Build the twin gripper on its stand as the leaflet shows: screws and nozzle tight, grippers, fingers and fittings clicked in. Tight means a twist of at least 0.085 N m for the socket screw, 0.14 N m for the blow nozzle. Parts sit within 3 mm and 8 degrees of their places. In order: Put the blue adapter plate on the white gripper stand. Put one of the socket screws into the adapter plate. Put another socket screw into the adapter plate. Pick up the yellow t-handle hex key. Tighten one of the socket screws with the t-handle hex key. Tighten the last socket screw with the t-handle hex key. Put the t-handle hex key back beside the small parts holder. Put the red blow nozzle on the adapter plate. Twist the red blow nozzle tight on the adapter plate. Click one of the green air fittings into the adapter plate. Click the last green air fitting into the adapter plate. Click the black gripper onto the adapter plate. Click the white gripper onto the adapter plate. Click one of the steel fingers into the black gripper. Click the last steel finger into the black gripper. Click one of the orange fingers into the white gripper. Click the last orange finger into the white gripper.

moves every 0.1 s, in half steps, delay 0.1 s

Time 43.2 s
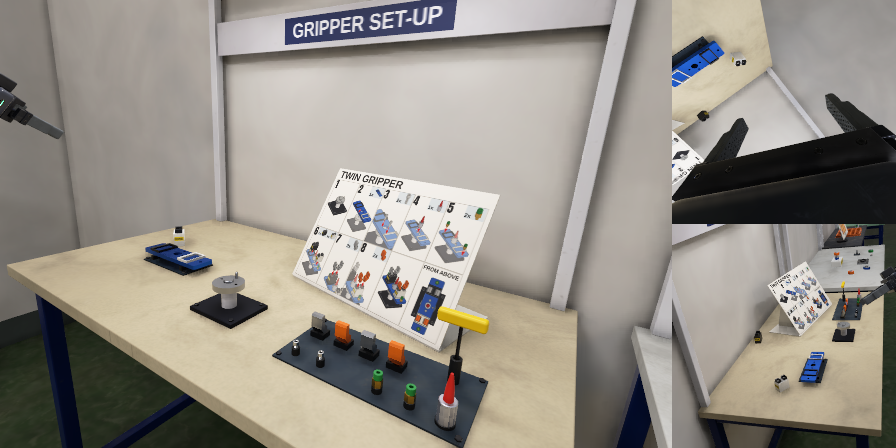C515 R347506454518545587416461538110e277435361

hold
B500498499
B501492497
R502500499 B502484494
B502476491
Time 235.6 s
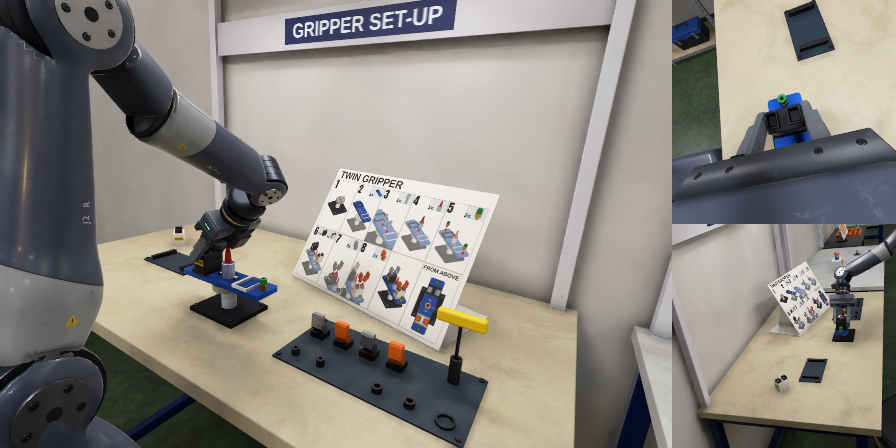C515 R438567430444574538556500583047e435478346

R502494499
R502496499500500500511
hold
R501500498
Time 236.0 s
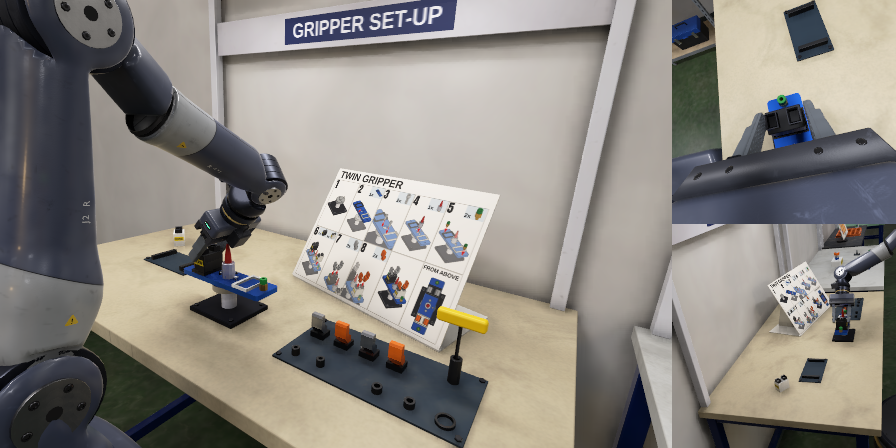C515 R439567430444574538556500583058e435478346

hold
hold
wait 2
R498478501500502500500
R494456508499504498500
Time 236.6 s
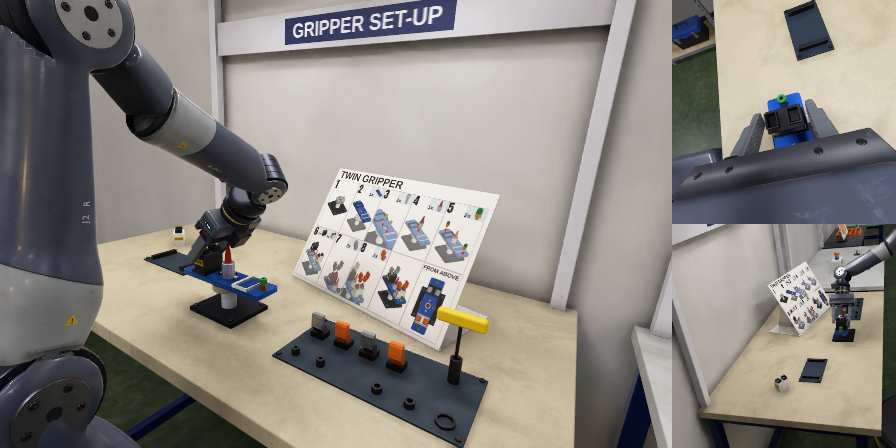C515 R439565430444574538556500583058e434478345

R482446530499508498500
R469452557498514499494
R455468580498518499500
R446484595499520498500
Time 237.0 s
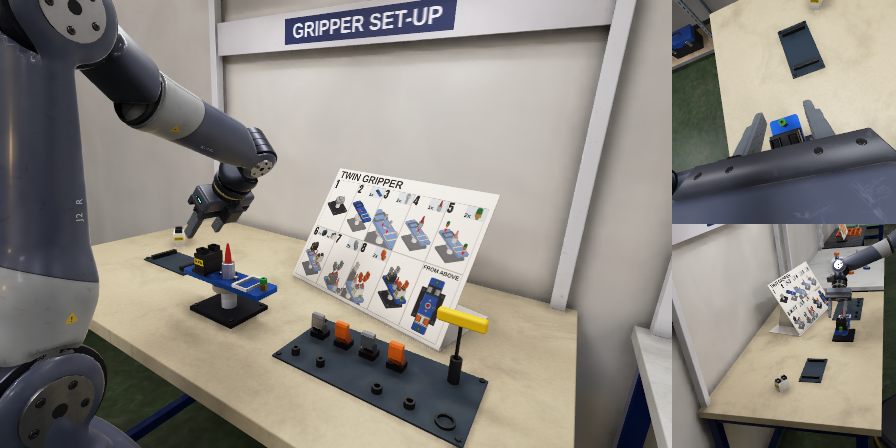C515 R434556439448575541563500578052e432478344

R443500598499520498500
R442508600499520498500
R444512600499520498500
R444514600500520500500
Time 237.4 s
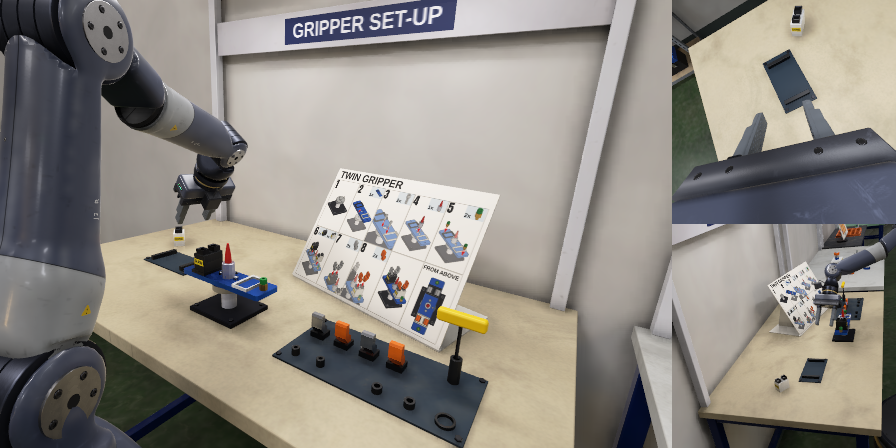C515 R421556461456577547573500568052e430480354

R444516600502520499500
R444520602502522499500
R446524599502522501500
R444528600502522501500
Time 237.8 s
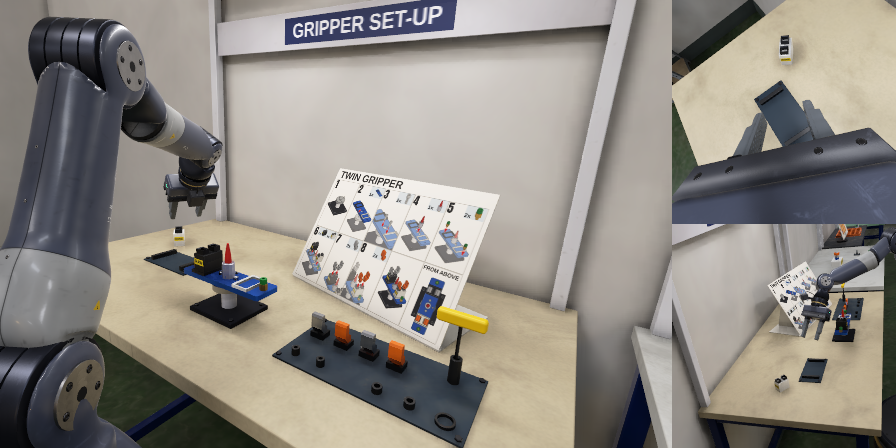C515 R408560483464577553583500556052e427485369

R447532597502520501500
R446538595504520501500
R451542589504520501500
R453544582504520501500
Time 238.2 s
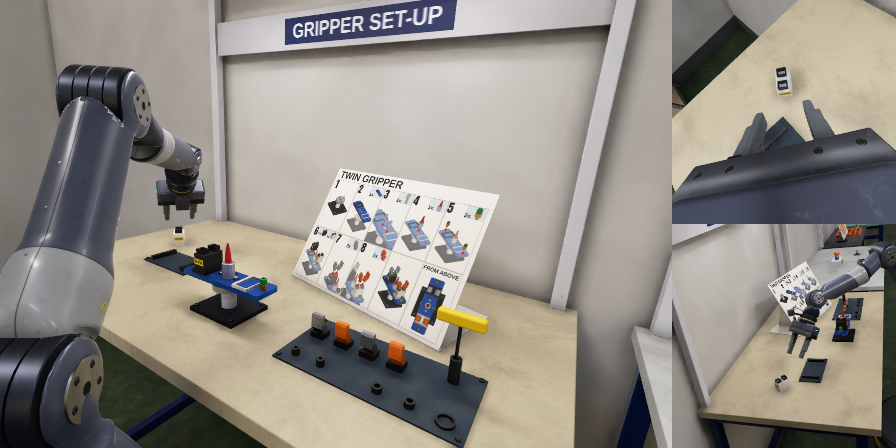C515 R396568503472575559590500543052e421496386

R467538564504514501500
R477530544502510501500
R492514521
hold
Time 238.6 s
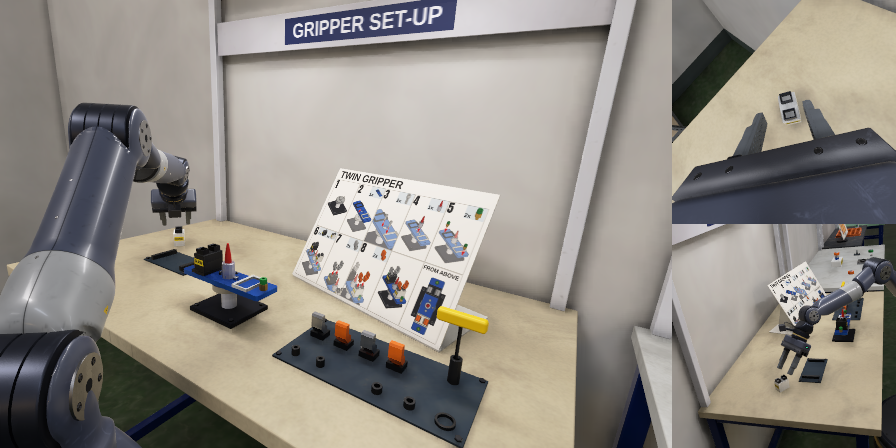C515 R389575516477575563594500535052e415508397

R501498498502500499500
hold
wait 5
R501496498
hold
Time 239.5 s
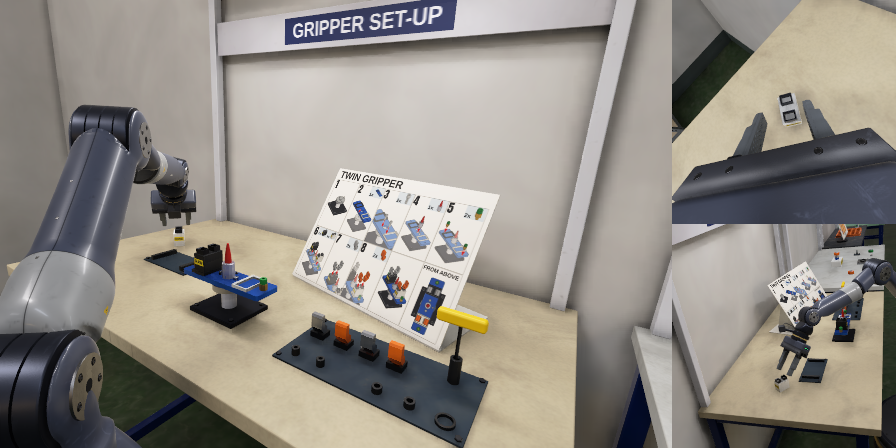C515 R389575516477574563594500535052e414508398

hold
hold
R502510508500502500500
R501524518500504500500
R500534521
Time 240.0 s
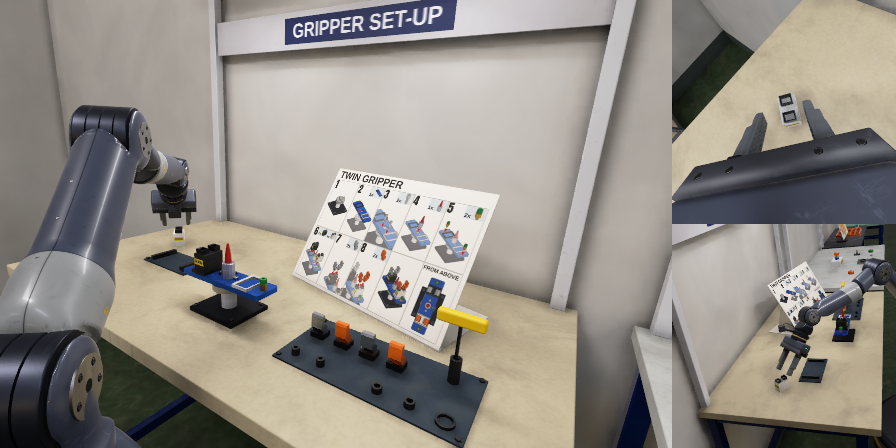C515 R389577518478574563594500534052e414511400

R497530518
R497526511
R497522505
R498510501
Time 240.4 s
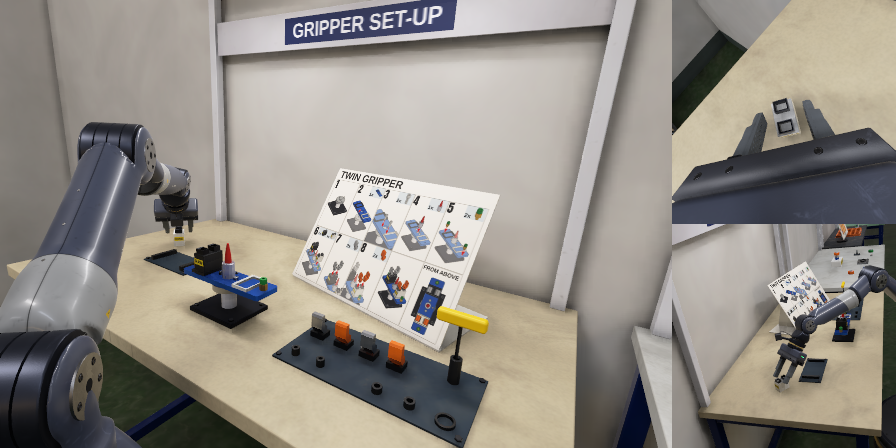C515 R389583521478574563594500533052e413515403

hold
hold
R501496498500500500460
R501498498500500500460
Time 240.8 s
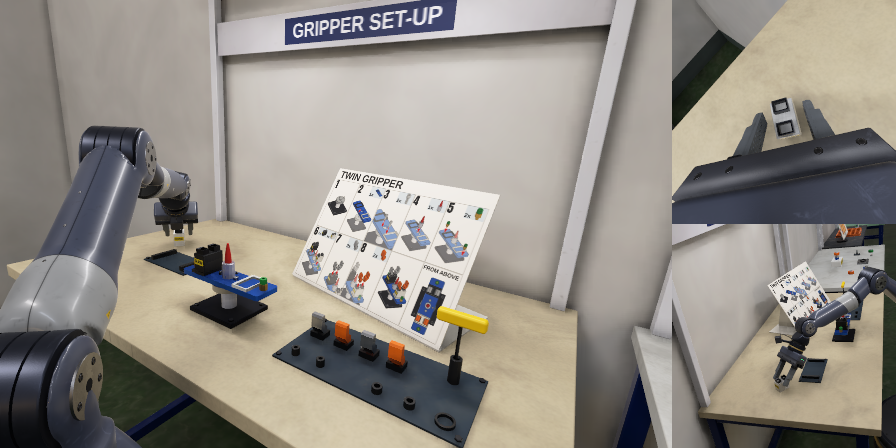C515 R388585522478574563594500533051e413516404

R501498498500500500460
R501498498500500500460
R501496498500500500467
hold
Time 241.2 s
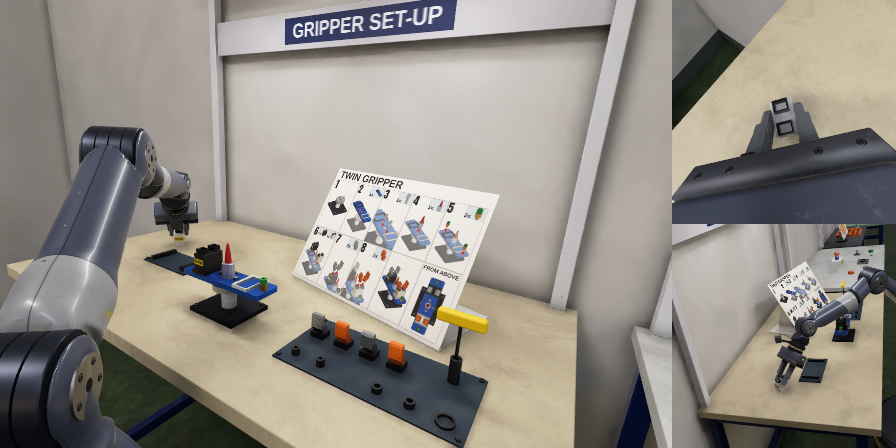C515 R388585522478574563594500533029e413516404

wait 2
R501472496500502500500
R504446491500506500500
R510418476498512501500
R519402457496516501500
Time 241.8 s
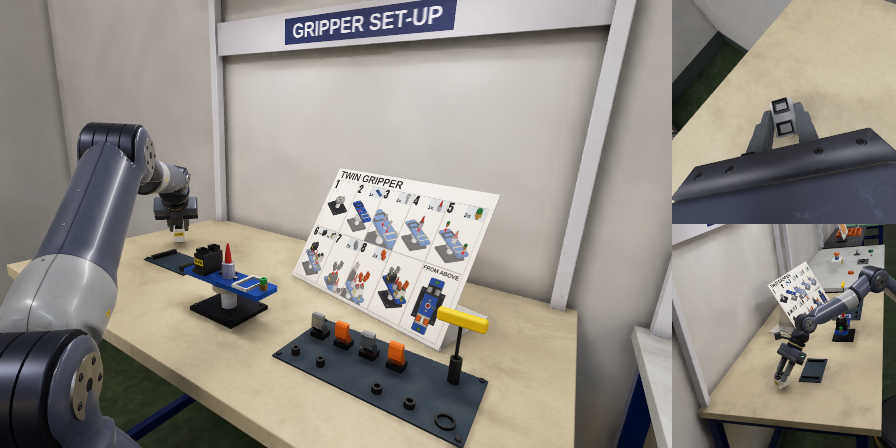C515 R389578520480575563595500530029e413511400

R530404433494520500500
R541422413494522500500
R545444399496520499500
R551458389496522499500
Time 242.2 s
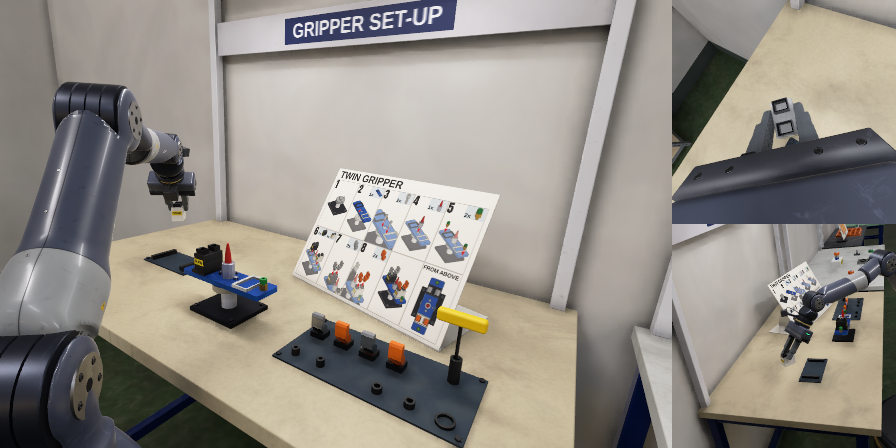C515 R395561508488577563598501517029e415499389

R554472386496522499500
R556480384496522499500
R559482387496522499500
R564482385496522499500
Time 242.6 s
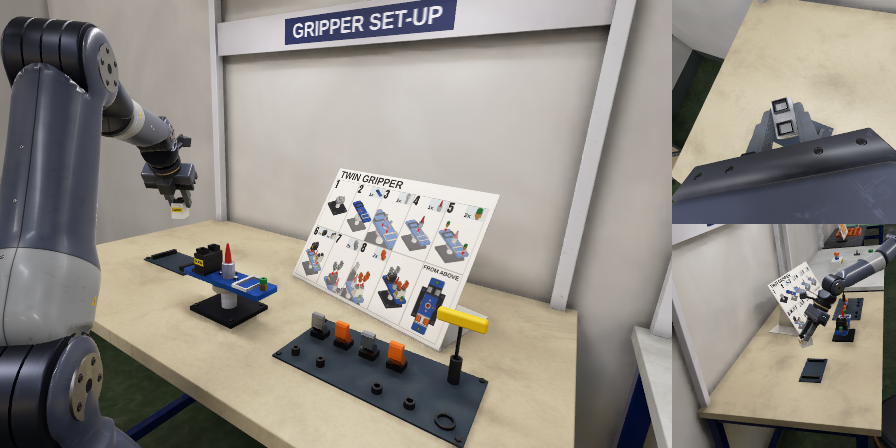C515 R408554482500578562600501500029e420482361

R568484390498522499500
R572484391499522498500
R575482395499522498500
R580482397499524498500
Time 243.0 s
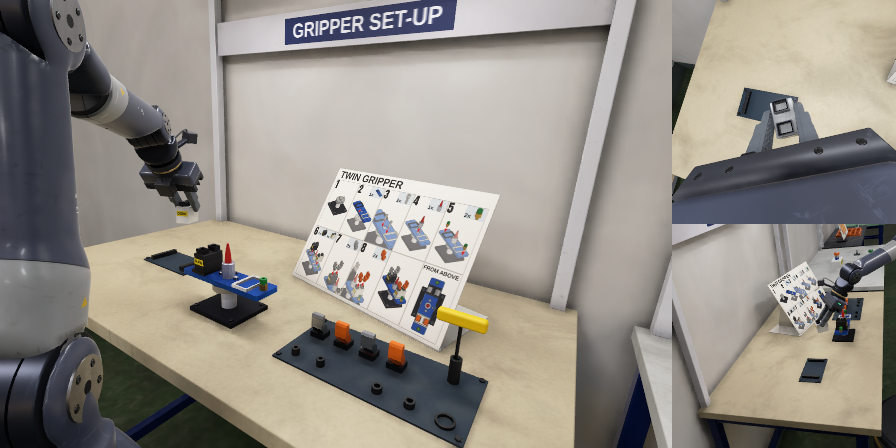C515 R422550458510579561599500484029e424477339

R584484402499524498500
R589484405499522498500
R590486409501522498500
R592490408504522499500
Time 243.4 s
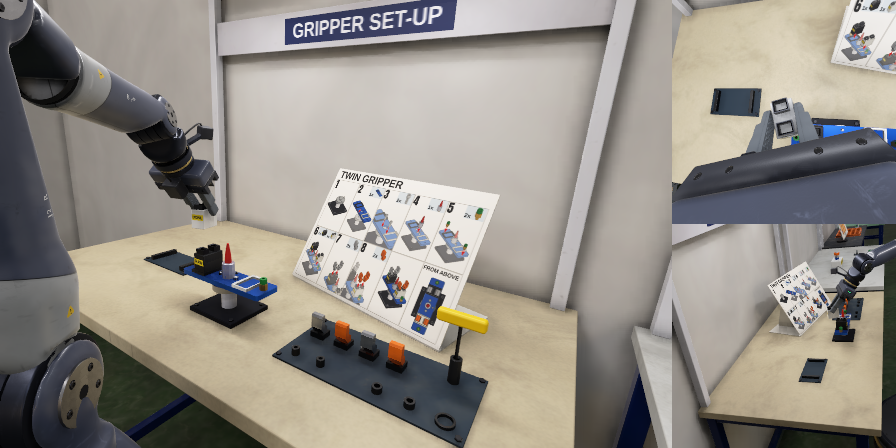C515 R438547440519578559595500470029e425476324

R594502408504522499500
R591518413503524497500
R575546428503522497500
R559568445503520497500
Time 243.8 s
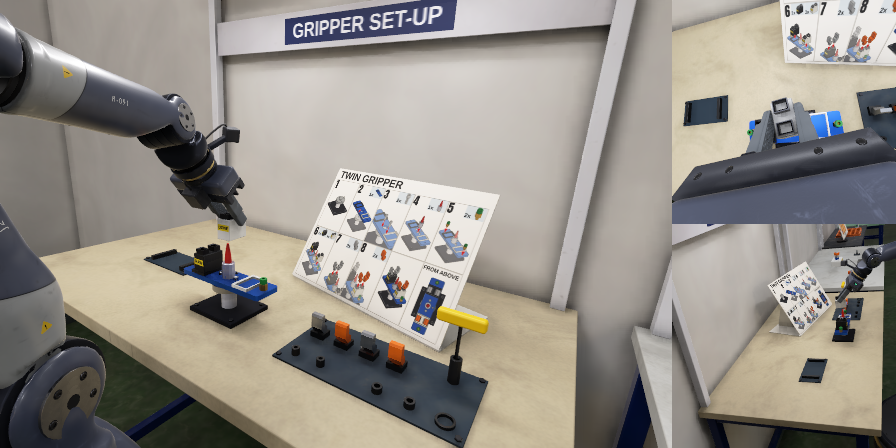C515 R457547421530576557589500454029e420478309

R537572468503516497500
R515560487502510499500
R503534495
R501512498500502500500
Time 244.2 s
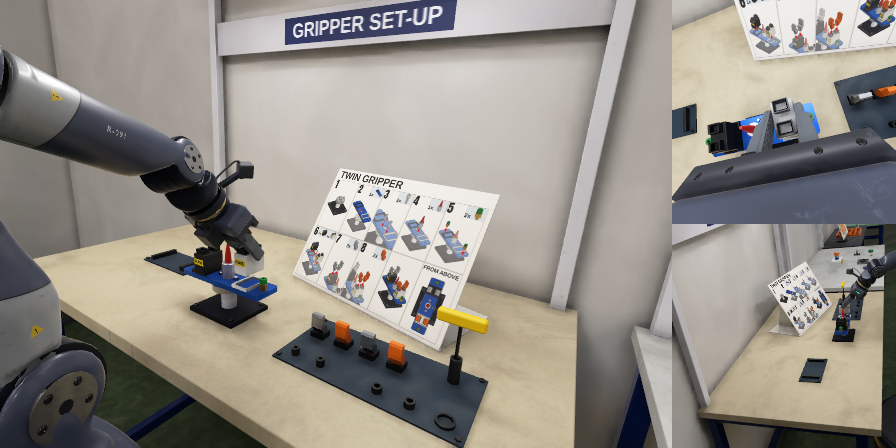C515 R466562414537575555583500444029e418478311

hold
hold
hold
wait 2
R501500502
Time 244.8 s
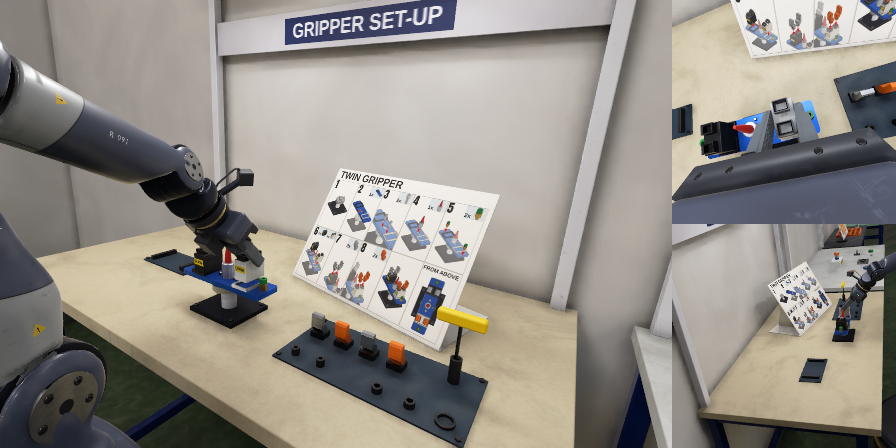C515 R466562414537574555583500444029e418478311

hold
hold
hold
R500506500502498499500
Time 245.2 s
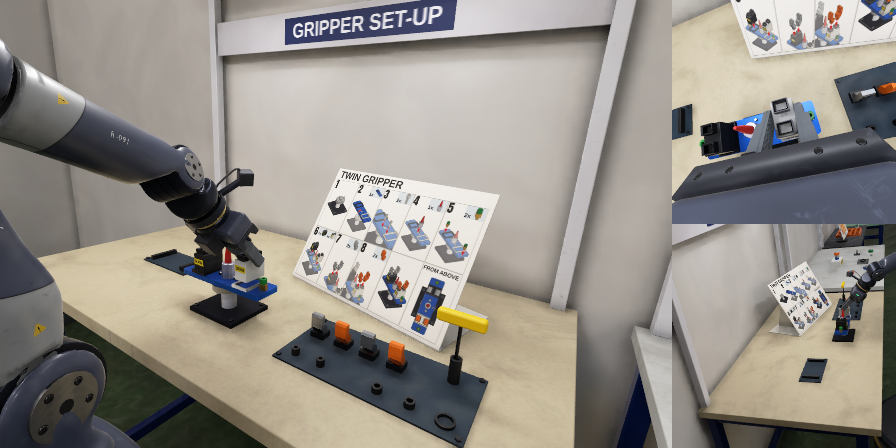C515 R466563414537574555583500444029e418478312

R500514500
R500518500
R500516500
R500510500
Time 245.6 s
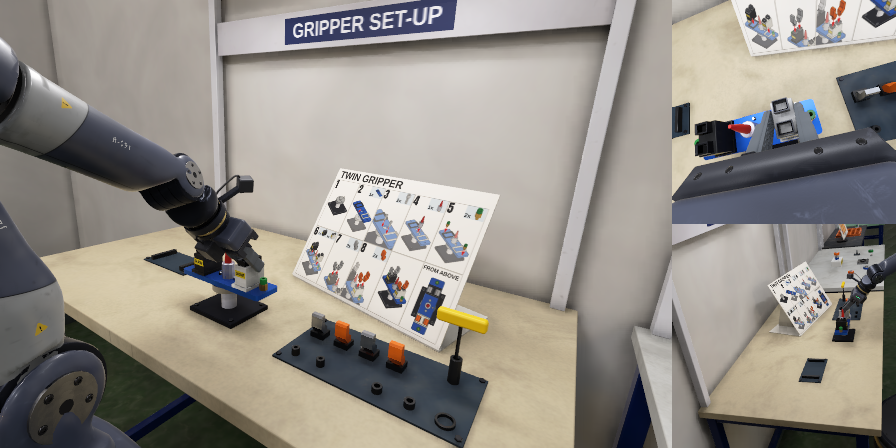C515 R465566414537574556583500445029e419478314

hold
hold
R502508499
R502512499
R502516499
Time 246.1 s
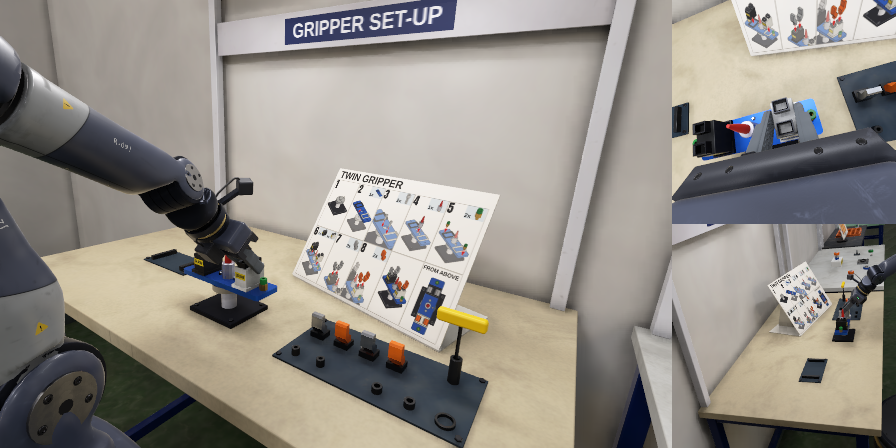C515 R465566414537573557583500445029e419477314

R502520499
hold
hold
R502512499
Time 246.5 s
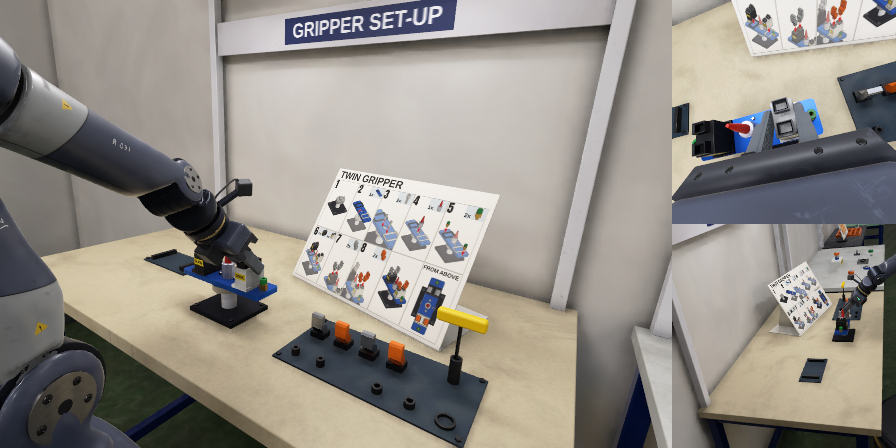C515 R465566414538573557583500445029e419477314

R502506499
R502500499
R502496499
R502494499
hold
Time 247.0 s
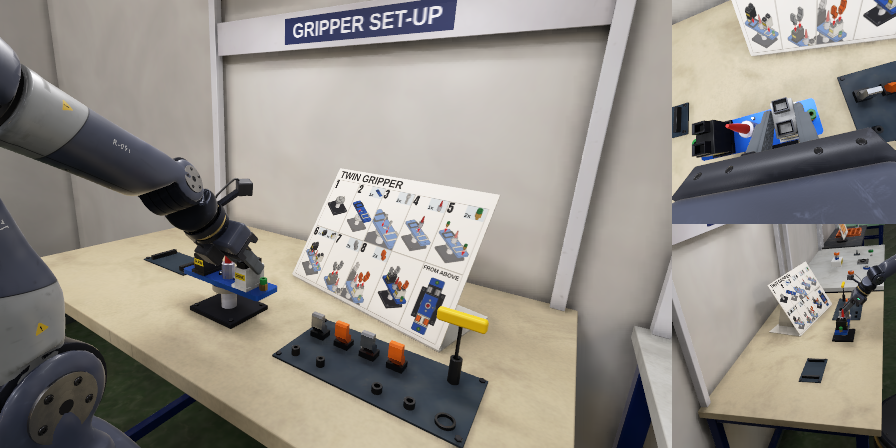C515 R465566414537573557583500445029e419478314

hold
R502496499
R502500499500500500511
hold
hold
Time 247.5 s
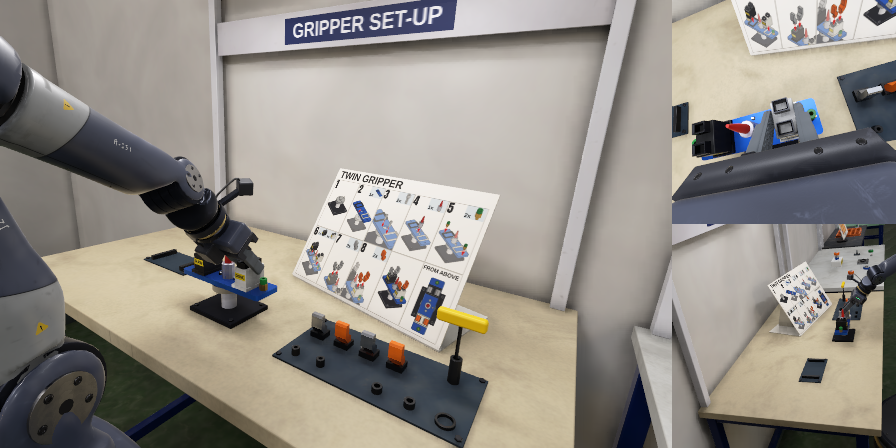C515 R465566414537574556583500445032e419477314

hold
hold
hold
R499486498501504504500
R501472498501510512500
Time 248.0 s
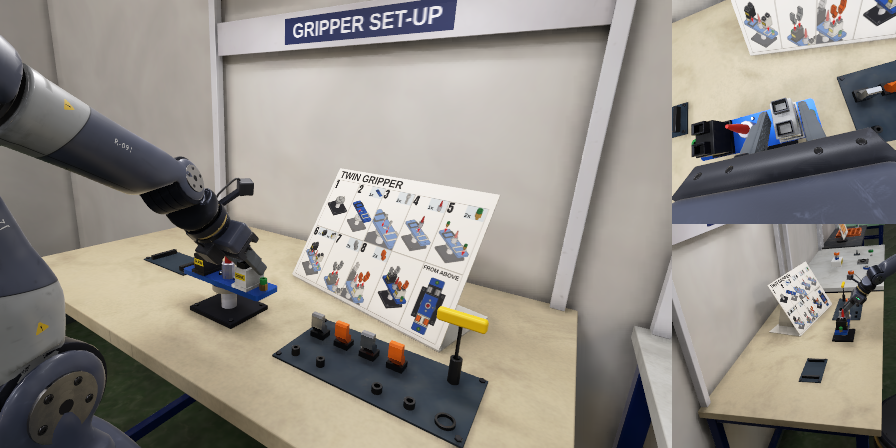C515 R466566414537574556583500444040e419477314

R505472496506530527500
R511478495510550543500
R518484491511564551500
R525488486511572553500
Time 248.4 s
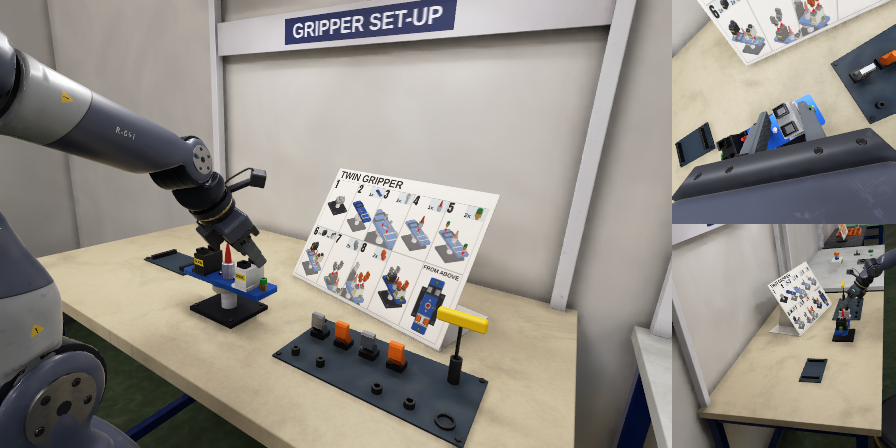C515 R467561413533580551562522425040e418478312

R531498485511574551500
R537504483508576550500
R542510481506576548500
R546516478505580544496
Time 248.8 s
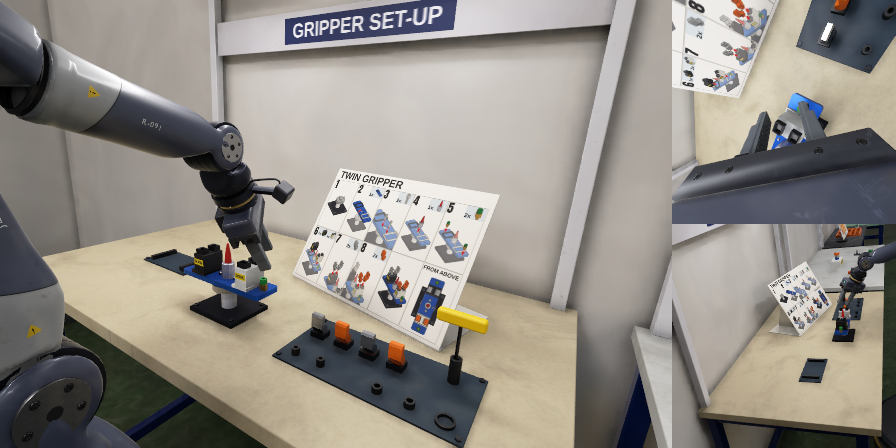C515 R475561409525589538492541409040e419477320

R548520478504582541500
R546522478501584539500
R544522479499584538500
R542524479497584534500
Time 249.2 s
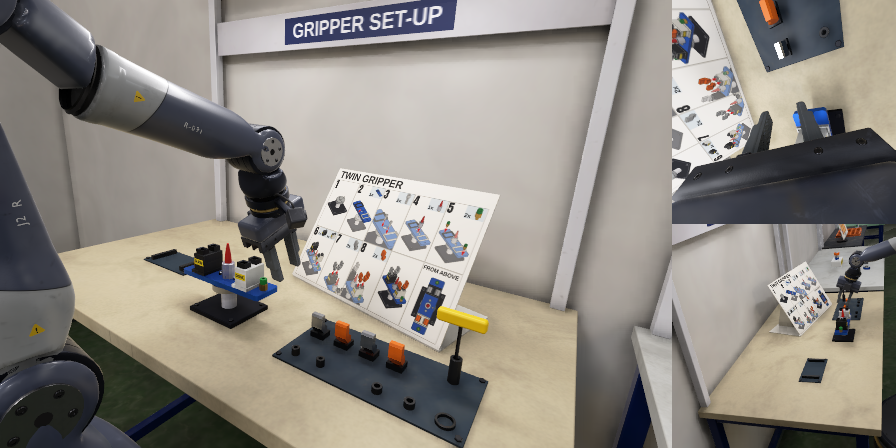C515 R485566404516595526429530436036e425476330

R540528480496586528500
R538528481493588527500
R536528481491588526500
R530526483490588522500
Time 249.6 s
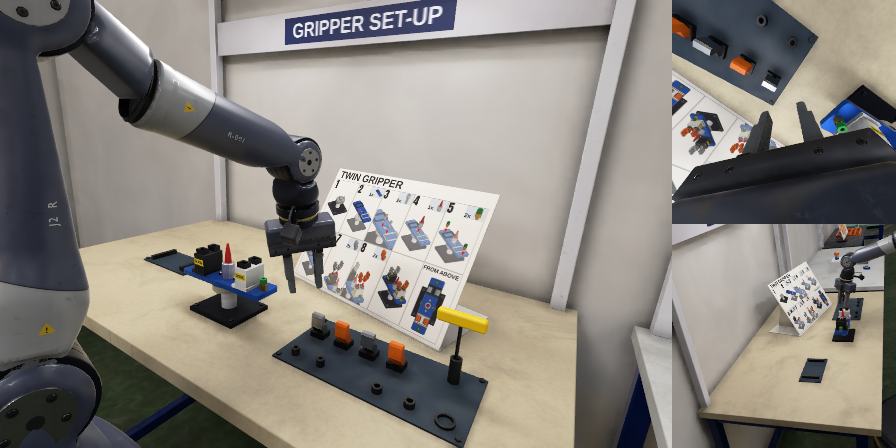C515 R493571401509598515402511486036e432477336

R523524485489586518500
R519520486487582514500
R516516489488564510500
R510512493492540507500
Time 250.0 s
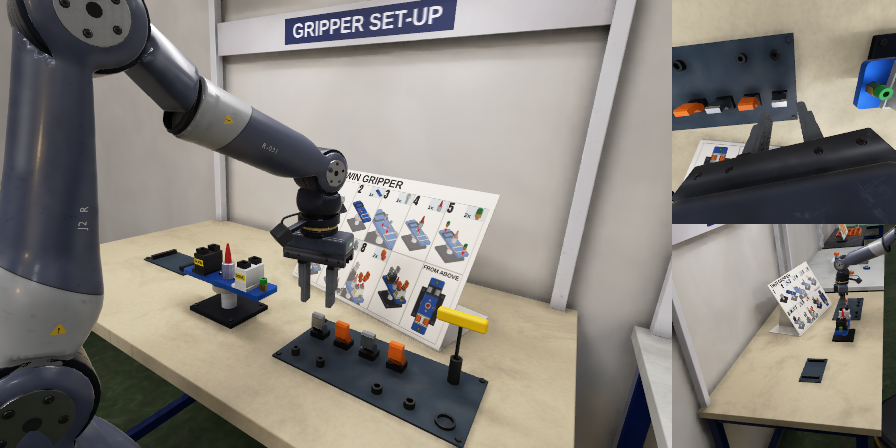C515 R498576398502600503411500545036e440479344

R505508496497518503500
R502502499500506500500
hold
hold
R499500498
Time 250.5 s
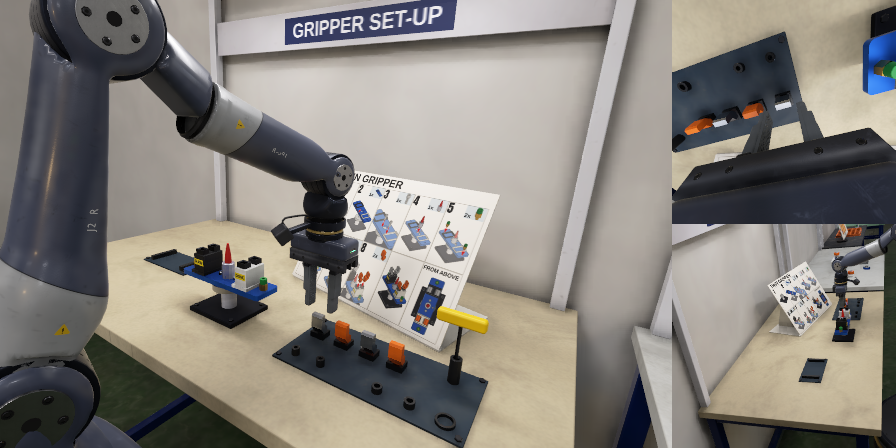C515 R499578397500600500417500556036e443480346

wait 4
R498498499
hold
hold
hold
R502516499
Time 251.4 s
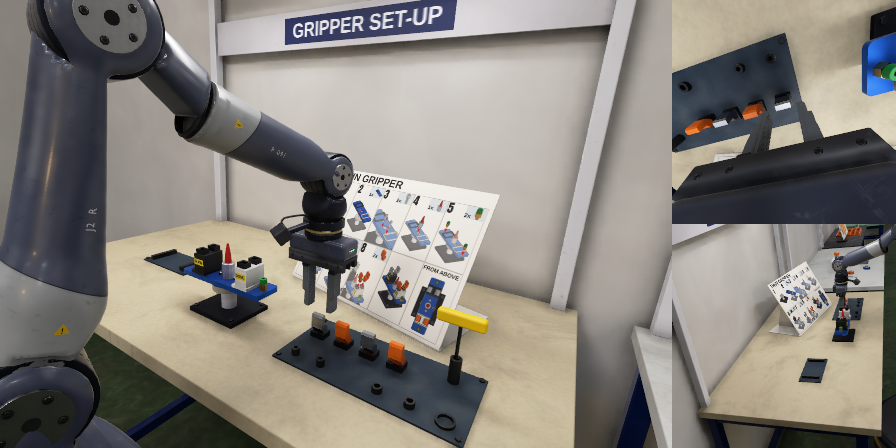C515 R499577397500600500417500556036e443479346

R502532499498500501500
R499540498
R499538498
R499530498
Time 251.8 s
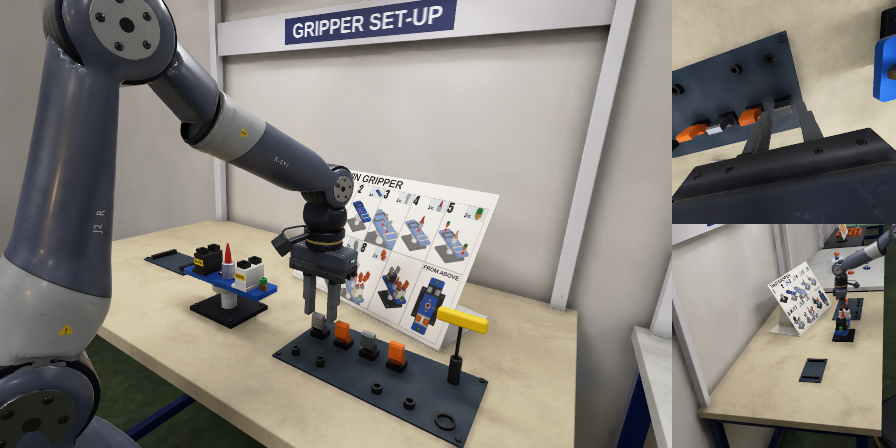C515 R499583397500600499417500556036e445480348

R500522500
R500512500
hold
R499500498
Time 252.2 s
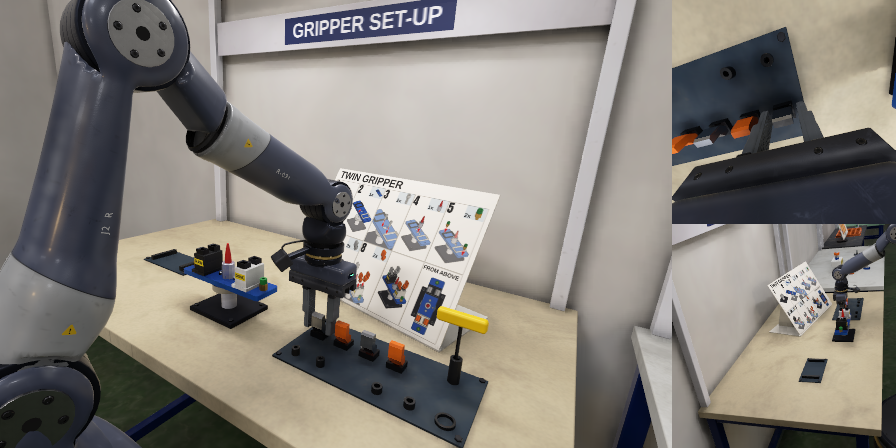C515 R499588397500600499417500556036e447481350

R499500498500500500464
hold
hold
hold
hold
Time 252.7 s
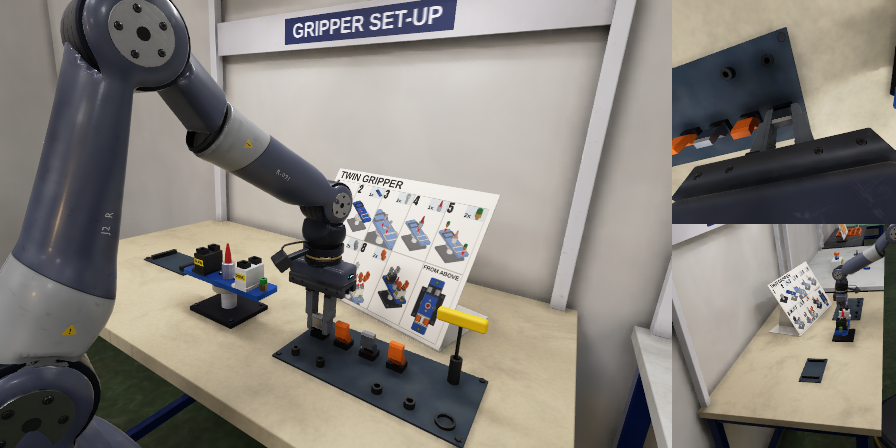C515 R499589397500600499417500556022e447481350

hold
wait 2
R500478500500498500500
R496454501502492499500
R488438508502466499500
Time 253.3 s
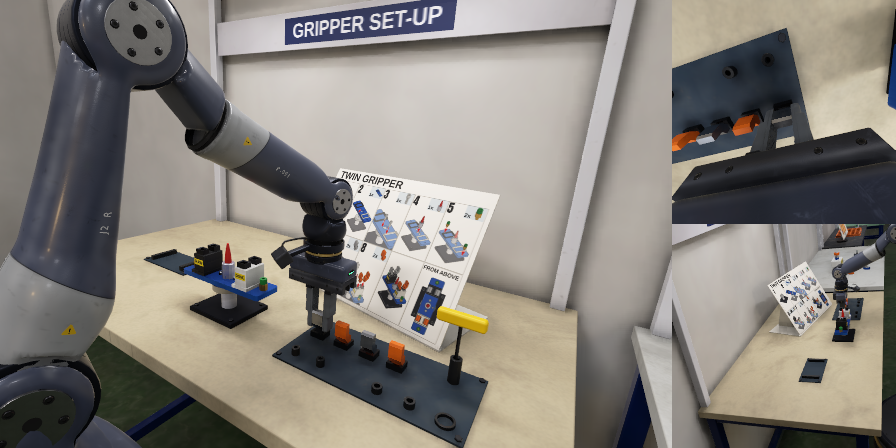C515 R499584397500600500416500554022e445481348

R477432513500438500500
R463432523500416500500
R451434531500402500500
R444442535501398502500
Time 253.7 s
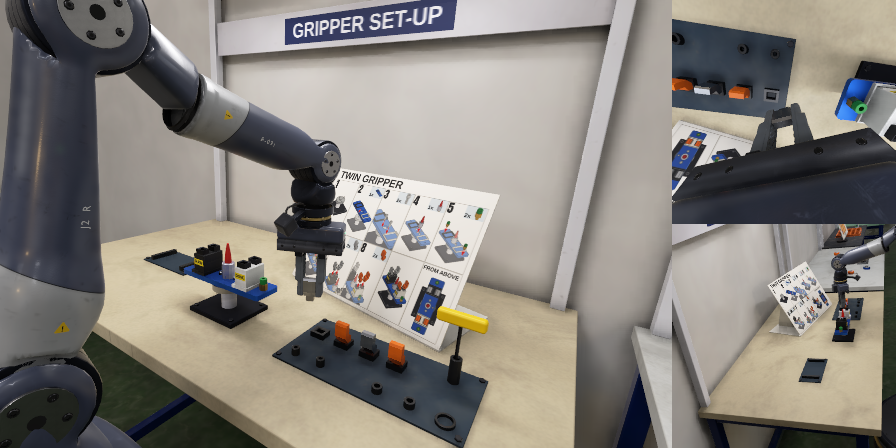C515 R492571401501600500400501507022e440479345

R440448538501398502500
R437452541501398502500
R433454542500396500500
R431458543500394500500
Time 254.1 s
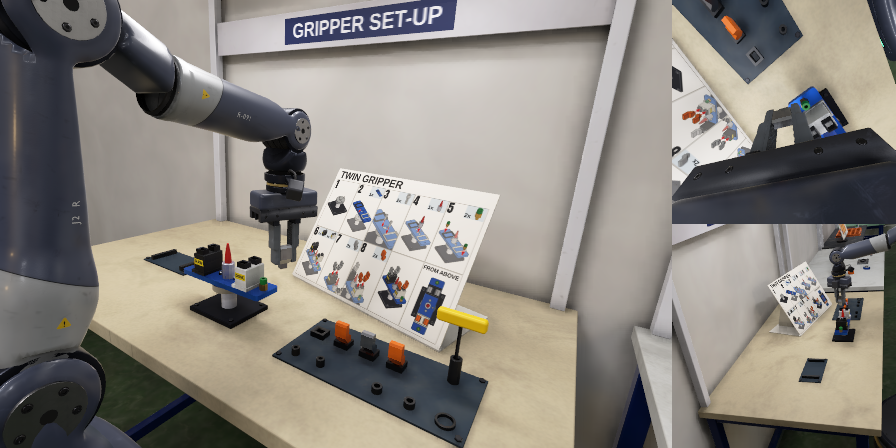C515 R477559411501600500430500428022e433477342

R431464543501396502500
R431472543501398502500
R430476546501398502500
R428486546501398502500
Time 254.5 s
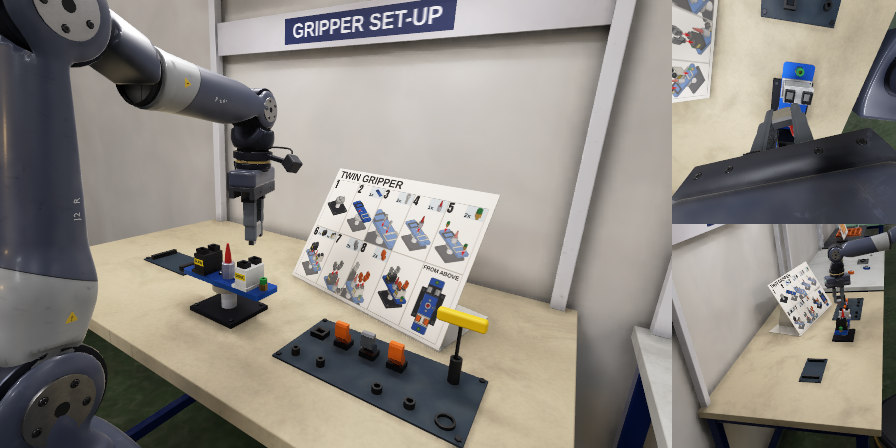C515 R464553420501600500492500400022e431477343

R428496546501396502500
R431508543501396502500
R442518538500404500500
R458520527502428499500
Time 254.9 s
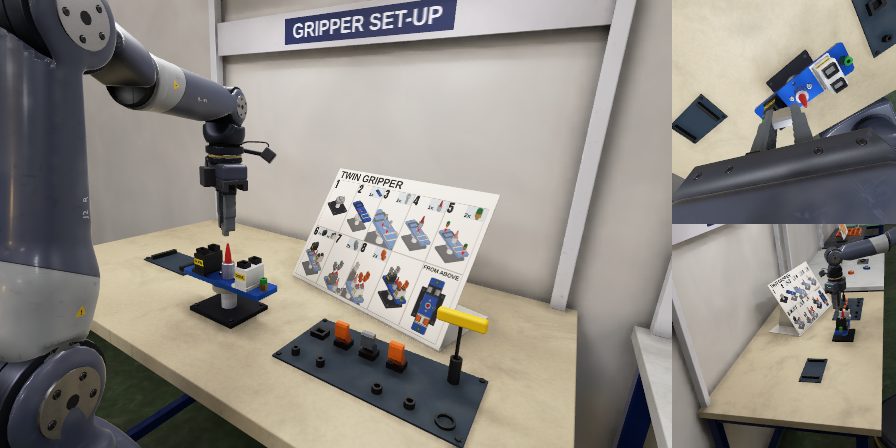C515 R447554431501600500570499428022e429478349

R472516517502454501500
R485508506501478502500
R496502501
hold
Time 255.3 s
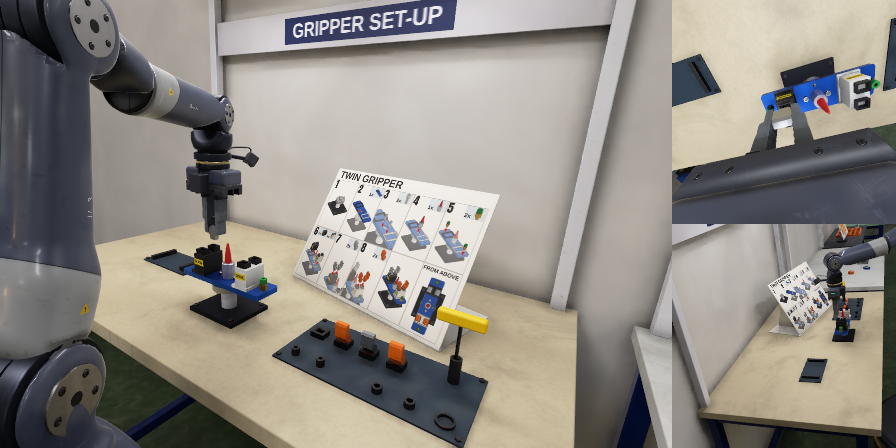C515 R443556433500600500584500445022e428479351

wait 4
R501498498
hold
hold
R501502498
R501508496
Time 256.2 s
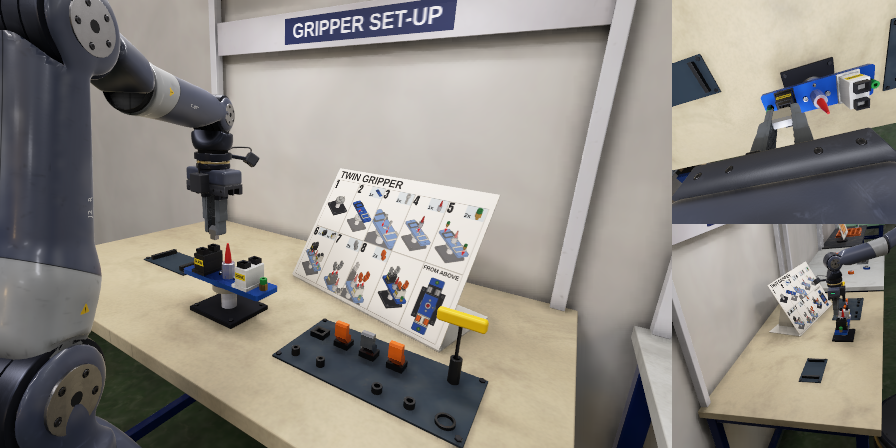C515 R443556433500600500583500445022e428479351

R500510494502502499500
R500510494
R499512496
R499514498
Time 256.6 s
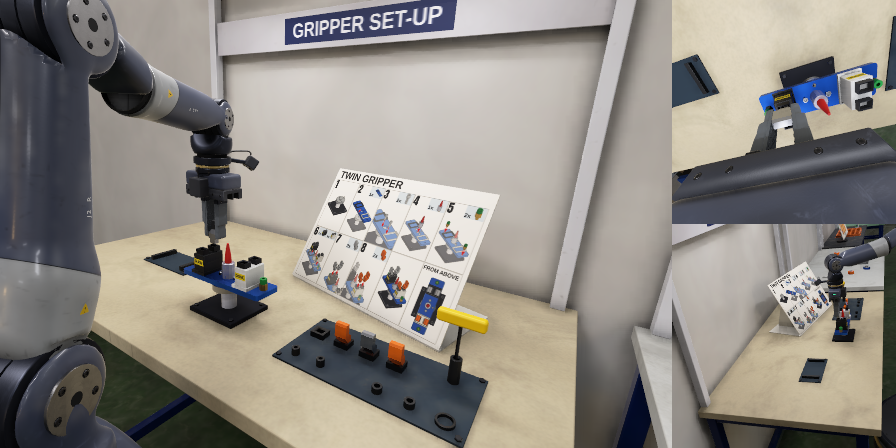C515 R443558432501600501583500444022e428479350

R500514500
R502512499
R501506498
hold
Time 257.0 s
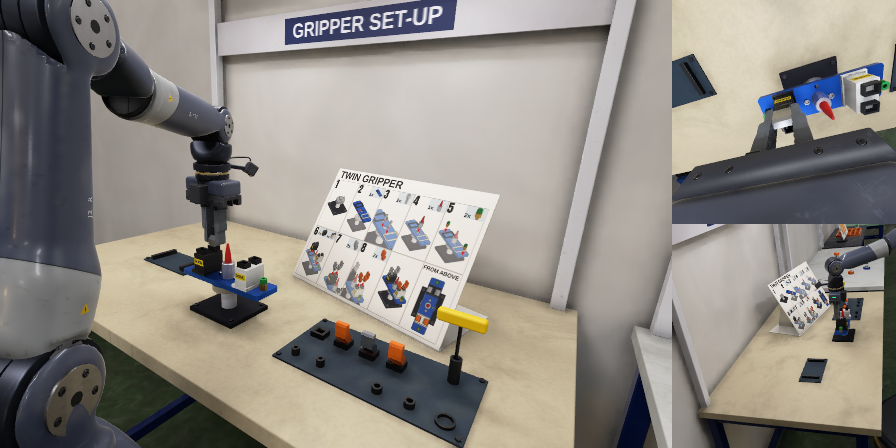C515 R443561432500600501583500444022e428479351

hold
R502508499
R502512499
R502516499
R501520498
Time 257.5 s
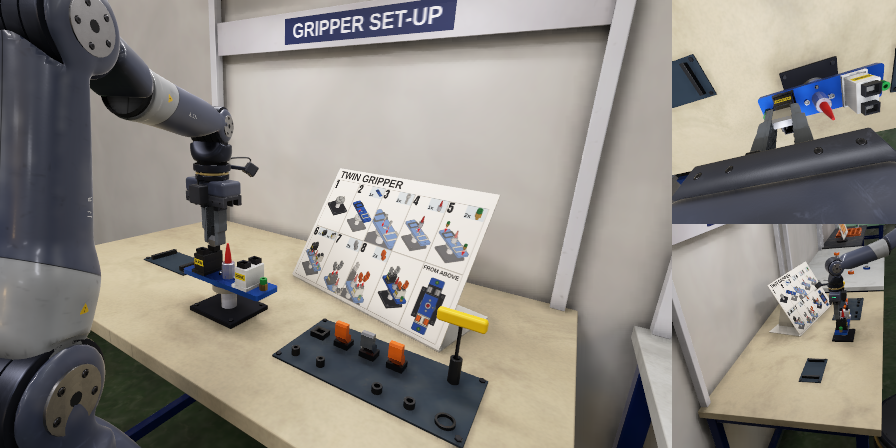C515 R443561432500600501583500444022e428479351

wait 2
R502512499
R502506499
R501500498
R501494498
hold
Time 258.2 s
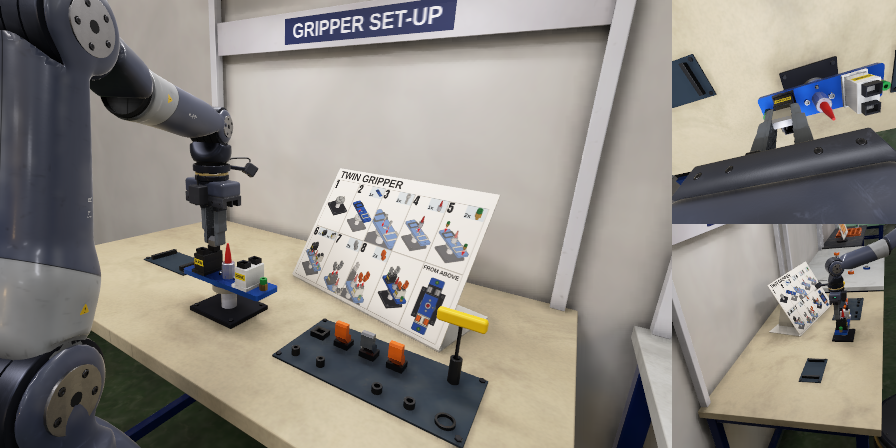C515 R443562432501600501583500444022e428479351

hold
hold
R502498499500500500510
hold
hold
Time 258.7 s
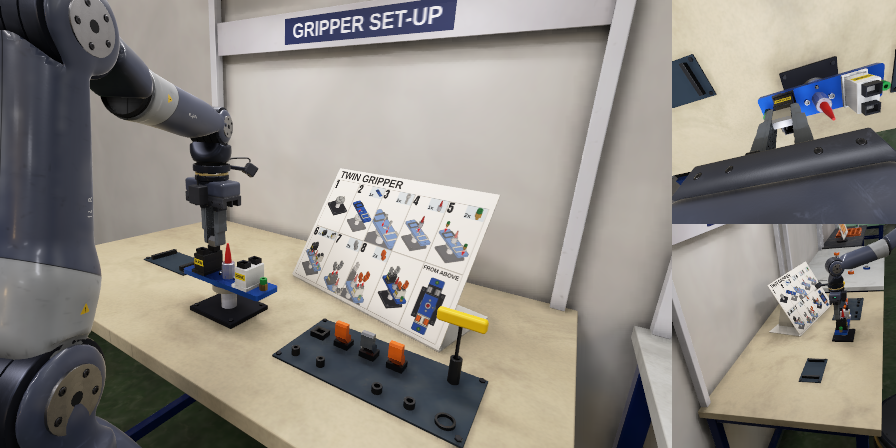C515 R443561432501600501583500444026e428479351

R501500498
hold
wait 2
R501476498
R503450495502500499504
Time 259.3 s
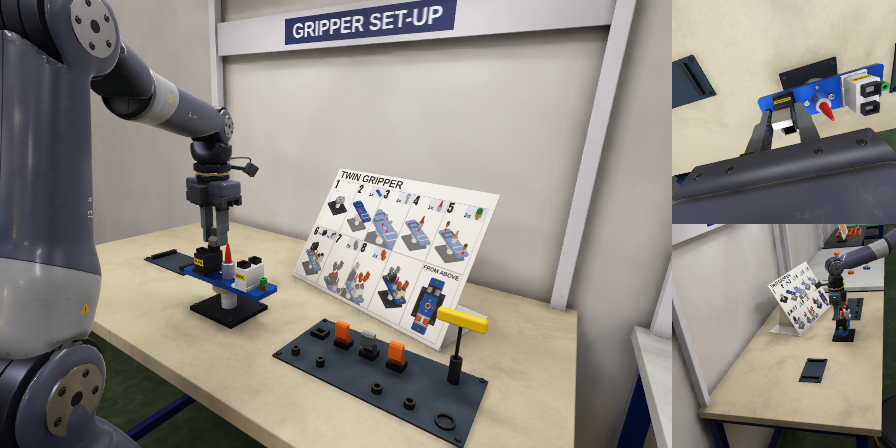C515 R443561432501600501583500444032e428479351

R509426489507500496500
R517414478512500492500
R530426460514500490500
R541450442516500489500
